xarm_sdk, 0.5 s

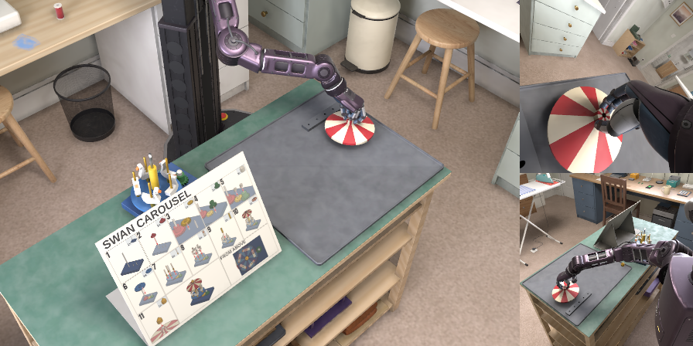R 554 -326 870, 0 0 -100, 100 -1 0, 18, tips 13 24 105, 20 55 105, 5 55 105, -8 34 49, -18 33 44. Base. Camera 741 -1782 2197, -21 64 -74, 95 31 0
arm.set_servo_cartesian([554.0, -326.4, 869.6, 179.9, -0.1, 89.6])
arm.set_gripper_position(194)
arm.move_thumb(12.8, 24.1, 104.6)
arm.move_index(19.7, 54.8, 104.9)
arm.move_middle(4.7, 55.3, 105.3)
arm.move_ring(-8.0, 33.9, 48.9)
arm.move_little(-17.7, 33.0, 44.0)
base.move(0.0, 0.0, 0.0)

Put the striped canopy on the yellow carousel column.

arm.set_servo_cartesian([525.0, -361.4, 887.0, 179.9, -0.1, 86.4])
arm.set_gripper_position(36)
arm.move_thumb(12.8, 35.8, 101.6)
arm.move_index(19.7, 49.8, 103.9)
arm.move_middle(4.6, 48.7, 102.6)
arm.move_ring(-9.0, 35.4, 47.4)
arm.move_little(-17.5, 33.8, 43.2)
